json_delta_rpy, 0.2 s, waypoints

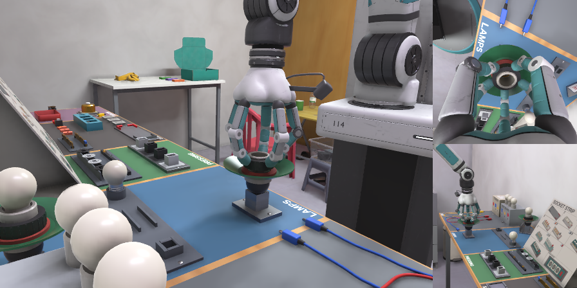R 451 -67 107, 9 4 -100, 72 -70 3, 49, tips 0 -30 146, 32 -11 146, 21 28 146, -19 26 146, -28 -9 146. Camera 928 259 289, -71 -64 -28, -67 74 2

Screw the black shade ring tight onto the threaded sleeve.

{"arm": {"position": {"x": -0.1, "y": 1.5, "z": -1.5}, "rotation": {"roll": 0.0, "pitch": 0.0, "yaw": -22.8}, "grip": 0.22, "thumb": {"thumb_x": 0.0, "thumb_y": 19.7, "thumb_z": -9.5}, "index": {"index_x": -26.7, "index_y": 9.8, "index_z": -13.5}, "middle": {"middle_x": -20.9, "middle_y": -22.0, "middle_z": -15.0}, "ring": {"ring_x": 19.1, "ring_y": -23.0, "ring_z": -15.0}, "little": {"little_x": 25.0, "little_y": 9.0, "little_z": -14.0}}}
